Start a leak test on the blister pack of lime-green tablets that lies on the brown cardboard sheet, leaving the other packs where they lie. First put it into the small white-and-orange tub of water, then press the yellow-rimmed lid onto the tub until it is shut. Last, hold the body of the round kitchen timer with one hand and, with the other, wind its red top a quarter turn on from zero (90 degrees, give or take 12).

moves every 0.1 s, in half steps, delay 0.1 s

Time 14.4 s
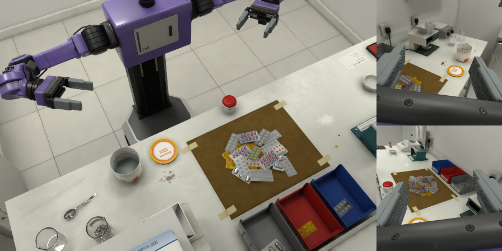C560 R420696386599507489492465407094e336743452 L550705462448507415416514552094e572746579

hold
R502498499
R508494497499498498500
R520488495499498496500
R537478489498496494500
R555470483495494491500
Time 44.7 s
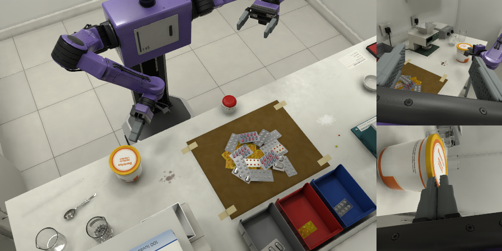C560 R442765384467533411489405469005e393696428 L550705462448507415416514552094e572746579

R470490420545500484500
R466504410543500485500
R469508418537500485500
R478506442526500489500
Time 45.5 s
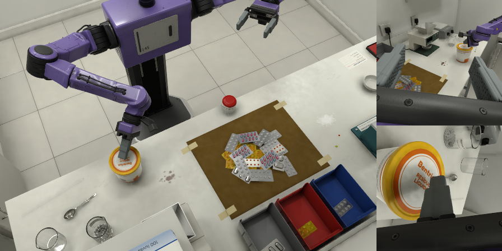C560 R436764366472562426479421442000e373706427 L550705462448507415416514552094e572746579

hold
R501514497
R501526497
R502526499
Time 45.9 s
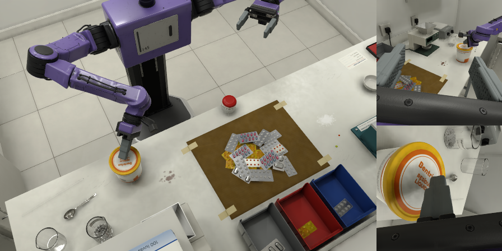C560 R436766366472562426479421442000e374706427 L549705462448507415416514552094e572746579

R501518504
R503510508
R501506510
R501504510
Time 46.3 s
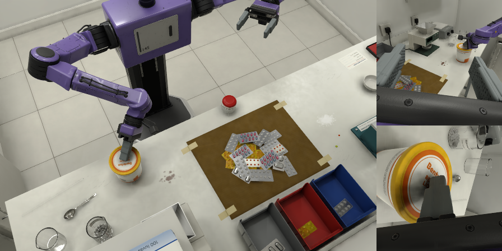C560 R436768367472562426479421442000e374707426 L550705462448507415416514552094e572746579

R501502508
R499494504
R499484503
R496476495
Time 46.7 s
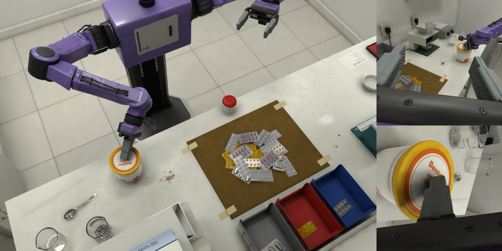C560 R436768368472562426479421442000e374706426 L550705462448507415416514552094e572746579

R496474489
R496480489
hold
hold
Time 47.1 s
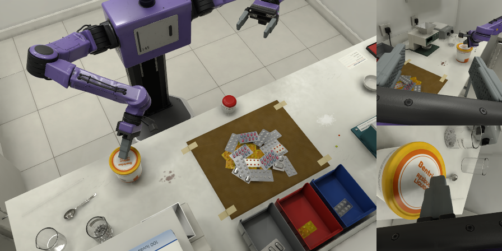C560 R436764366472562426479421442000e373705427 L550705462448507415416514552094e572746579

hold
hold
R501514502
R501528504
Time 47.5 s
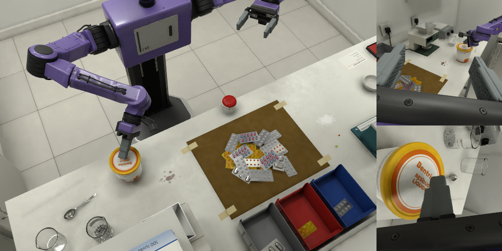C560 R436764366472562426479421442000e373706427 L550705462448507415416514552094e572746579

R501534504
R501532502e502520489
R500530500e503518490
R500528500
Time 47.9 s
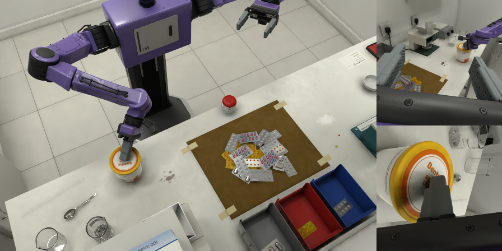C560 R436769367472561426479421443000e374708426 L550705462448507415416514552094e572746579

R498536501
R498542501
R497542499
R497536499
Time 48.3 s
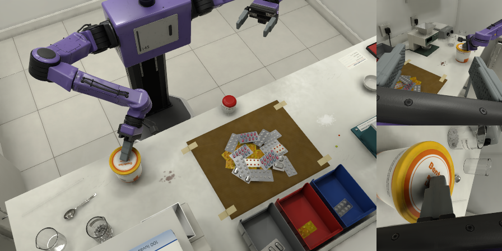C560 R436770367473559424478419446000e375708425 L549704463448507415416515552094e572746579

R497516499
R497496497
R497476497
R499460496
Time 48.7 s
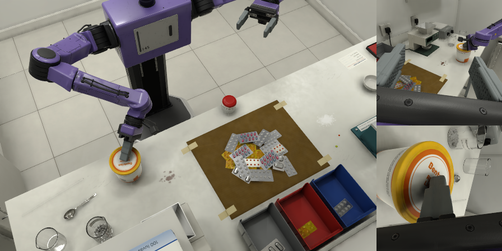C560 R436769367472560425479420443000e374708426 L550705462448507415416514552094e572746579

R499460496
hold
hold
hold
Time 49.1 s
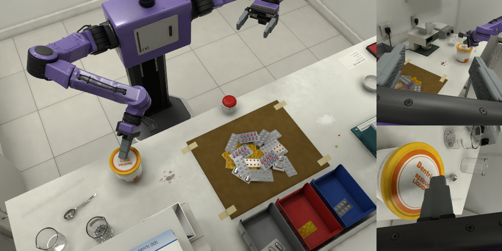C560 R436764366472561426479421442000e373706427 L549704462448507415416514552094e572746579

hold
hold
R510482509503496497506 L491542486513500493496
R522470520506492492511 L481586471526502489479
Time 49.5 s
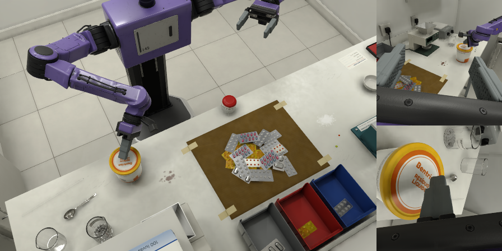C560 R436764367473562426479422442002e373706427 L549706462448508415416514553089e572746579

R551480543512484481500 L472624457538504482500
R578506566519476470509 L468642452544504480500
R599526582525470462500 L468650450548504479500
R606536592527466457540 L468652450548504479500
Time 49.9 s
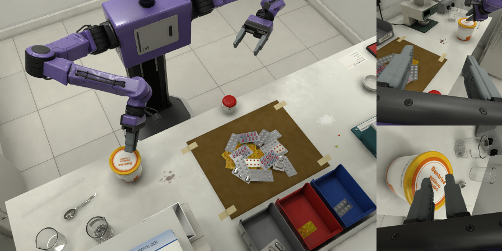C560 R447763376491571430475430433020e371708427 L544728454448533421419510557073e574741575

R610538597526466455540 L468652450547504477500
R613538598528466454530 L470650451547502477500
R613536598528464454500 L471650453545502478500
R614536600529464456500 L474644456542502481500
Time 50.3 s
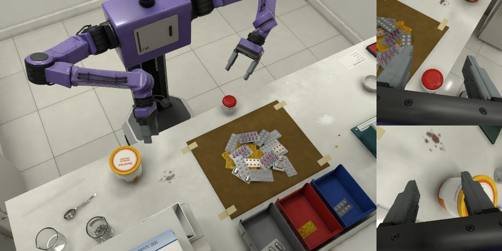C560 R465769391522579443475448418080e370714425 L539753445452559435421504561073e578732564

R612534601528464454500 L481626469531502485500
R612532603528464454500 L488600483520500491500
R611532605528464454500e517556475 L496562495
R609530606528464454500 L498530501
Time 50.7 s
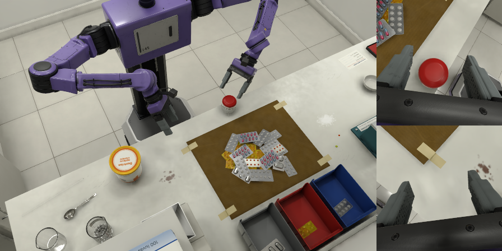C560 R484774408552577463482467407080e372721421 L537771441456571444421500562073e580727554

R609528606528464454500
R609528604528464454500
R607528605528464454500
R607528605528464454500
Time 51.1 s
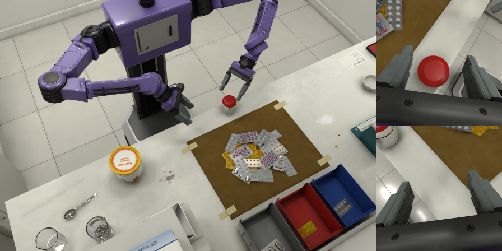C560 R502779425575565487495486401080e379731417 L536772441456571445421500562073e580727553

R605530599528468458500
R603536589523472462500
R593542565516480473500
R575546539
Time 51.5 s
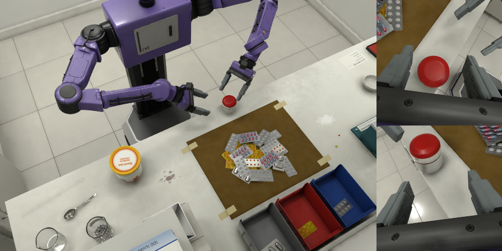C560 R519784439587548508509498400080e391744414 L536772441457571444421500562073e580727553

R549534519
R524520508501498497500 L500500500
hold
hold
